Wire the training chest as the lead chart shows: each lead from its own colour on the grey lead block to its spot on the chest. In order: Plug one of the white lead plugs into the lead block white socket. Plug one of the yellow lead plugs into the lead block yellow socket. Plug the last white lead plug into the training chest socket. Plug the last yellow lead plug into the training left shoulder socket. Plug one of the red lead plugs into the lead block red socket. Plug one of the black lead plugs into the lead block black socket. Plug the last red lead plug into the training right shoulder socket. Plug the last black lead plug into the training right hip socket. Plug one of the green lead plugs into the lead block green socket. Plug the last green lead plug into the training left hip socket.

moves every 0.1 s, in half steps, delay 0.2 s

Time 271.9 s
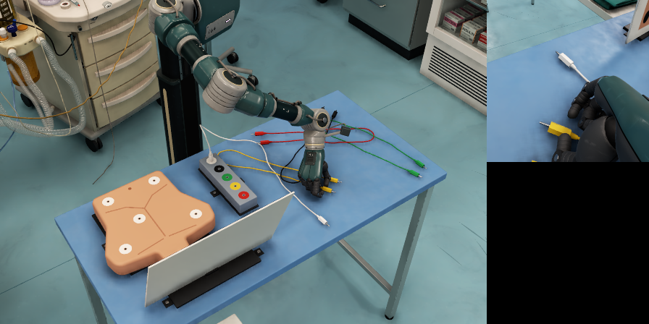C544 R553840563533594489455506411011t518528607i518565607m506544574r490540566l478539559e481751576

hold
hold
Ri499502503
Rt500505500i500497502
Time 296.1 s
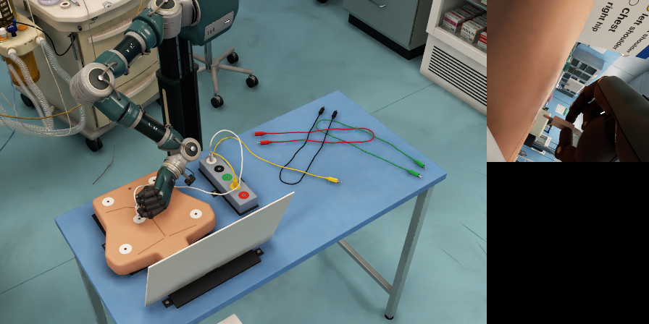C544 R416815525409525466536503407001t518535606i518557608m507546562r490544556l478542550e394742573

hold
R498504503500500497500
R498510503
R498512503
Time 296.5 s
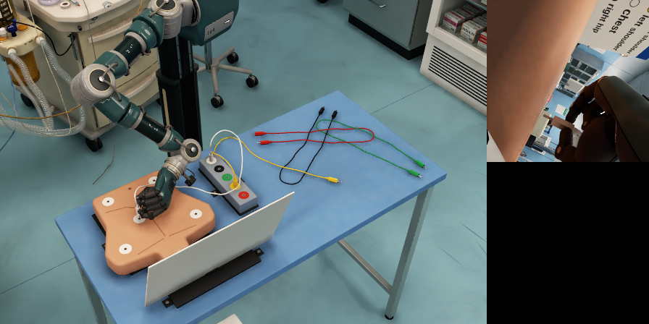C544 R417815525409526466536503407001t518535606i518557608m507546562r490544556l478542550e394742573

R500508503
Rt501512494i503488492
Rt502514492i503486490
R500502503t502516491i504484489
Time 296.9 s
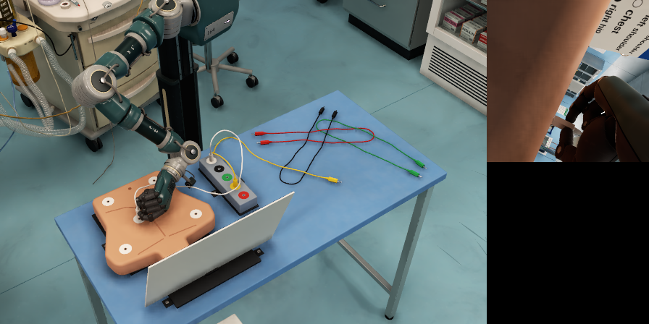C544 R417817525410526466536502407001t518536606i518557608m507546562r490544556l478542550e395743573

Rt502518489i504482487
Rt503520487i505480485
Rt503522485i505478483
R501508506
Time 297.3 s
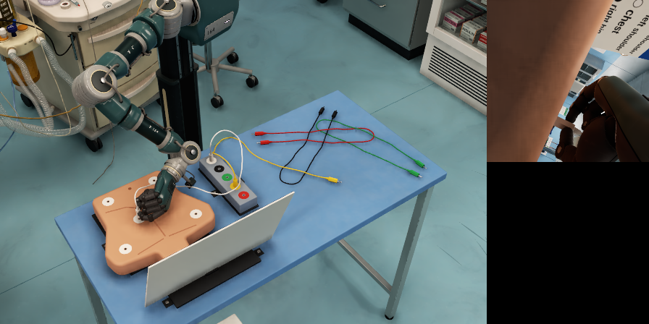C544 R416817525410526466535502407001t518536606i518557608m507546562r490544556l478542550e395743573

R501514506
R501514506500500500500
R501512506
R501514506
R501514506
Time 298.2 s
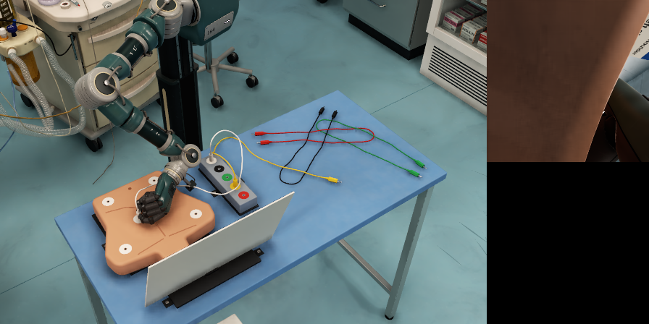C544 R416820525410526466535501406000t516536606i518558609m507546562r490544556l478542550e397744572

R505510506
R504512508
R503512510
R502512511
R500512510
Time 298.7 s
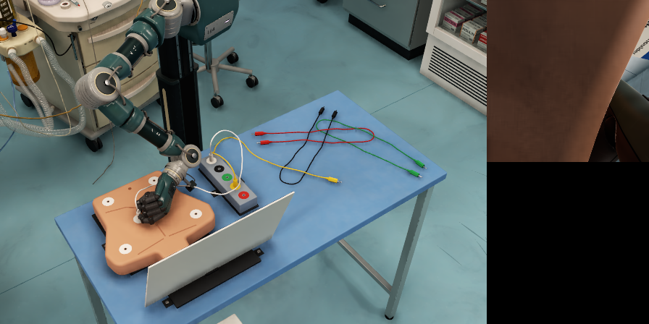C544 R416820525410526466535501406000t515537606i518558609m507546562r490544556l478542550e397744572

R498512509
R500512507
R501510506
R502506504
R500504503
hold
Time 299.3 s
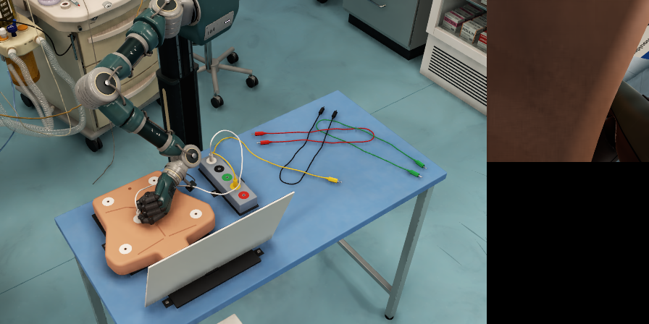C544 R416820525410527466535500406000t515537606i518558609m507546562r490544556l478542550e397744572

R502504504
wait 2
R502502504t503512493i503487492
R502500504t499500500i500499500
Rt500499500i500501500
R499498504t500498500i500502500
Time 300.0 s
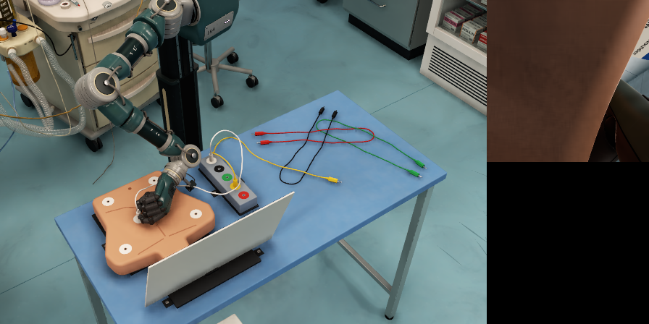C544 R416820525410527466535501406000t515537606i518558609m507546562r490544556l478542550e397744572

R499498504t500498500i500503500
R500496503t500497500i500503500
R502496504t501493500i499507499m500499504r500498504l500498503
R506494505t501495500i499505499m500499506r500499504l500499503
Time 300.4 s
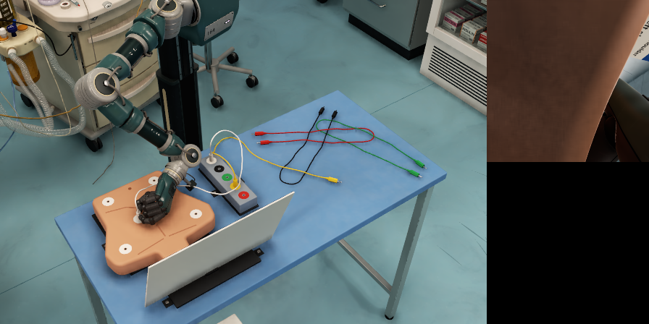C544 R417820525410527466536502407003t515535606i518560609m507546562r490544556l478542550e396744572

R511490508t502496501r500499504l501498506
R517480510m499500506r500498506l501499503
R520458510500500497500m499500505r500498505
R526432512501498496500m500499505r500500503l500500502
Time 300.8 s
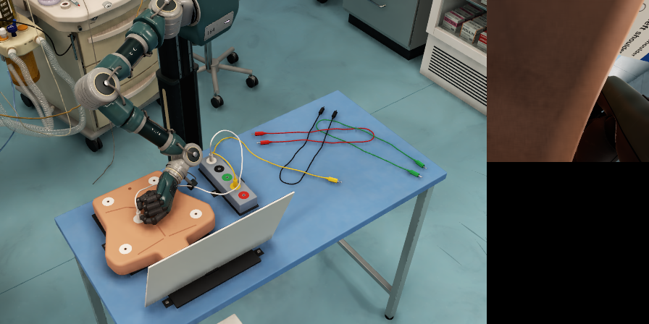C544 R418819525410526466535502407011t516529606i517566608m507545568r490542559l478541554e397744572

R540412520504492491500r500500502
R560404527508488486500r500500502
R579410534510484480500m500500501l500500502
R594424537513484475500
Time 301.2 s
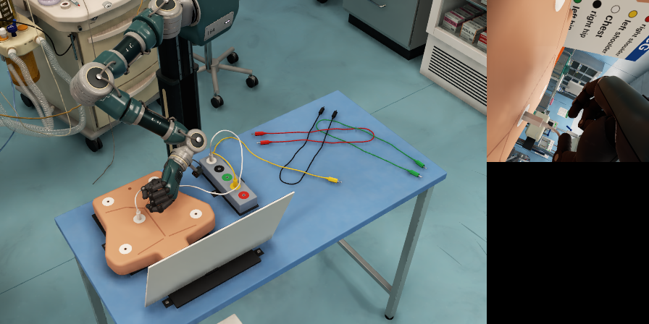C544 R424807527411530465538502407011t517528607i517566608m506544573r490541564l478540557e392741574

R602442540516484472500l501500501
R606454541518486469500
R610466544521490468500l501499501e545486473
R612476543521494468500e558484468
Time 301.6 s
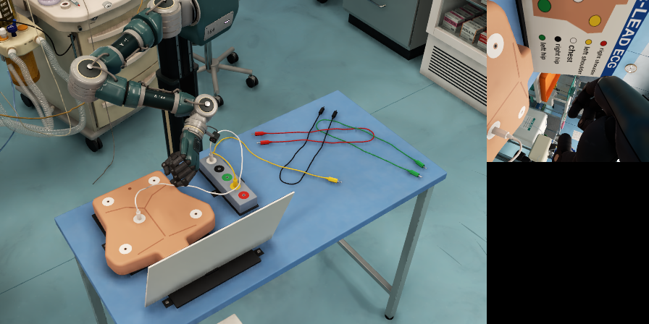C544 R443792534423548459548503412012t517528607i517566608m506543574r490541566l478540559e391738574

R614484544521498468500e565488469
R614492544522502467500e570494472
R612498543523506465500e575496476
R611504545523510465500e575498479
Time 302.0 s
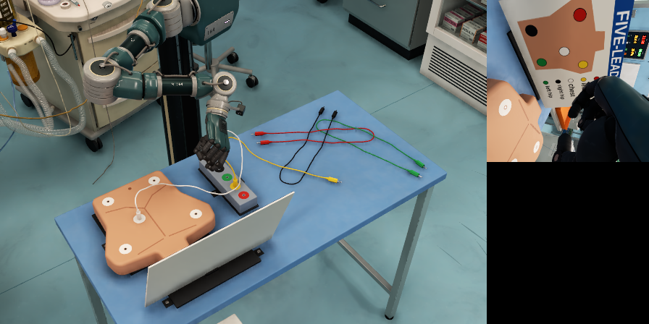C544 R467788542438570464553504415012t517528607i517566608m506543574r490541566l479539560e403736568

R610510544521514465500e577502483
R610514544521518465500e580508487
R611520542519524464500e582514491
R610524544517528463500
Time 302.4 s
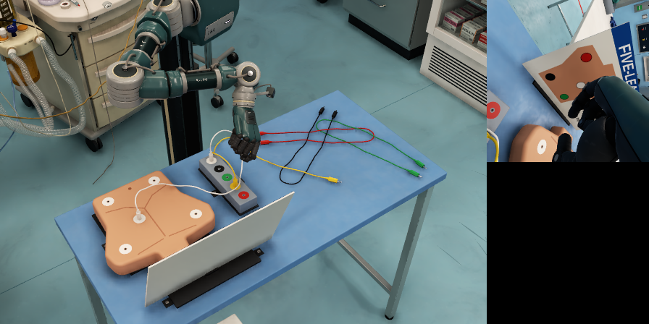C544 R491790551456587480548505413012t517528607i517566608m506543574r490541566l479539560e420735563

R608528542516532462500
R604534542513536462500
R602540540509540462500
R601546542506542462500e581542515
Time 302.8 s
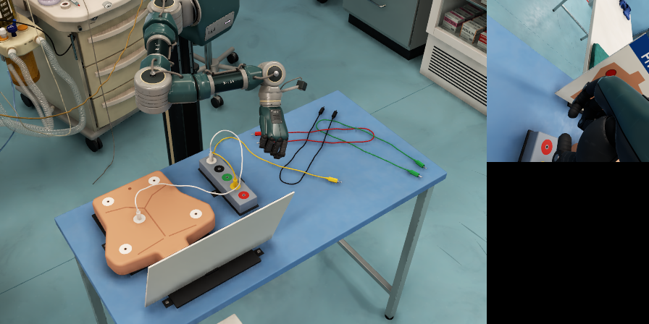C544 R514795560478597498532505405012t517528607i517566608m506543574r490541566l479539560e437739562

R598550540503544462500e583542522
R593556539502546464500
R589564538499548464500
R583574536497548468500
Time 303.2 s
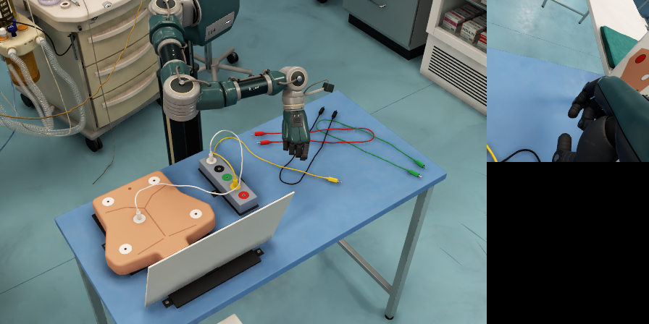C544 R536805568504600505504505400012t517528607i517566608m506543574r490541566l479539560e455748565

R573588532493546472500
R560596527492538477500e570562557
R539584519495524484500
R518560509497512490500
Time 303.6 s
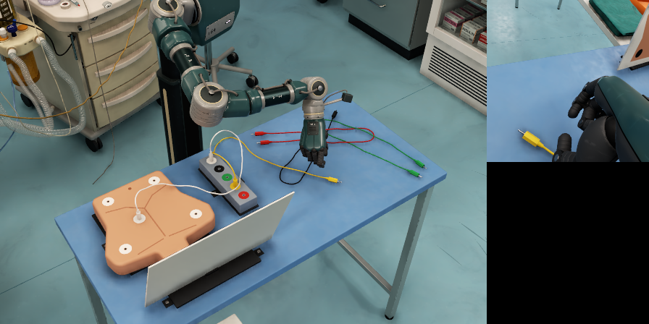C544 R555820574527596498472506404012t517528607i517566608m506543574r490541566l479539560e471761574

R503532502
R499512502
hold
hold
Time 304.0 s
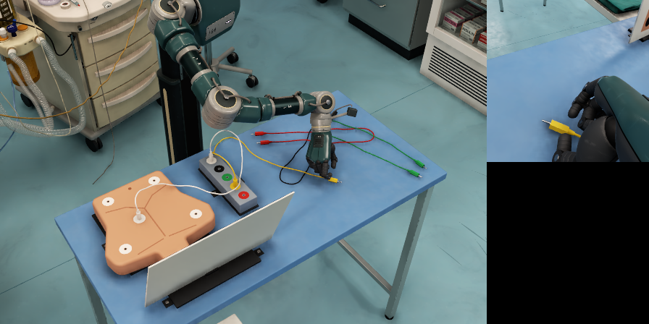C544 R560834576534594492461506408012t517528607i517566608m506543574r490541566l479539560e477769581

R497514498499502502500
R496528492499504502500
R496534495
R500528500
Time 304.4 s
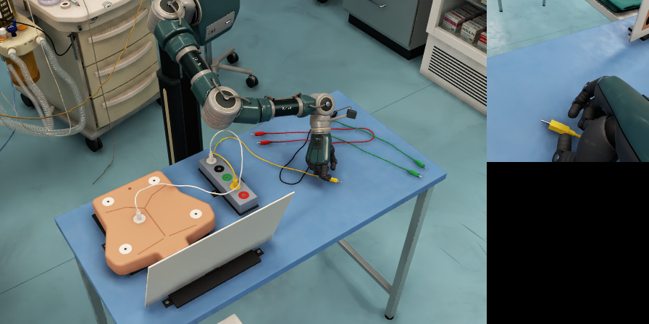C544 R560836575533594491460505408012t517528607i517566608m506543574r490541566l479539560e477769581

R500524503
R500518503
R499510502
hold
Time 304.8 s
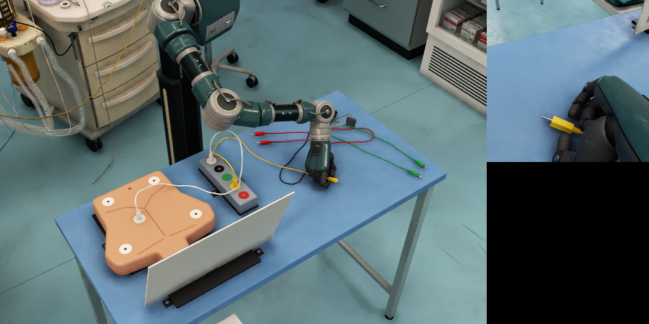C544 R560841574533594491459505409011t517528607i517566607m506543574r490541566l479539560e478772583

R499508504
hold
Rt500503500i500499502
R499504504t500505500i500497502
hold
Ri500496501
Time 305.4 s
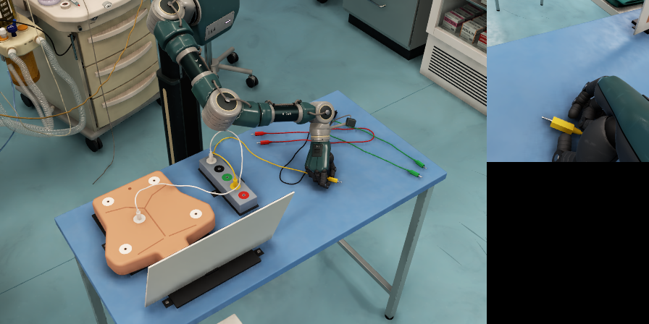C544 R560841574533594490459505409011t517529607i518565607m506543574r490541566l479539560e478773583

R501502506t500502500i500496501
Ri500496501
Rt500502500i500496501
Rt501502498i501497499
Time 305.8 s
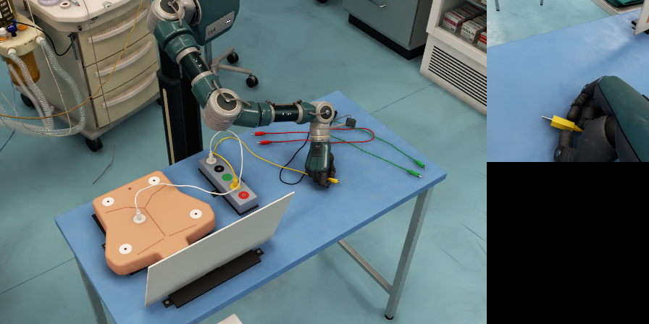C544 R560841574533594490459505409004t517533607i518561607m506543574r490541566l479539560e478773583

Rt501511493i502489493m500500498r500500498l500500498
R499502504t503519487i504482487m500500497r500500497l501500497
Rt503521487i505481487m500500497
R498500503t503519489i504482490m500500497r500500497l501501497
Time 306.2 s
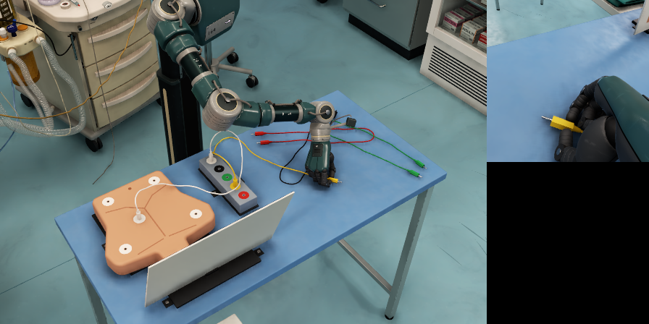C544 R560841574533594491460505409001t518535606i518558607m506543574r490540566l479539560e478773583

Rt501516491i503485492m500500497r500500497
Rt502518489i504482489m500500497l500500498
Rt502520487i504481487m500500497r500500497l500500498
Rt502521486i504480486m500500497l500500498
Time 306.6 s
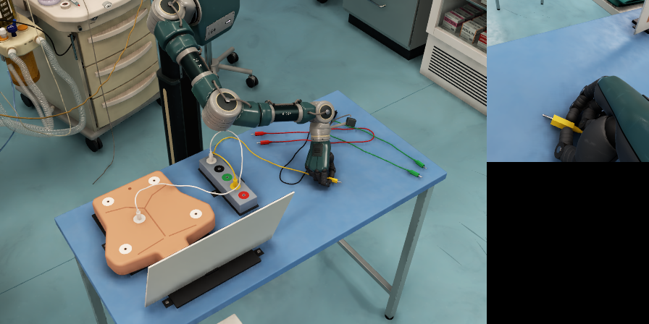C544 R560841574533594491460505409000t518536606i519558607m507544570r490540562l479540556e478773583

Rm500500497r500501497l500501498
Rm500500497l500501498
Rr500501498l500501498
hold
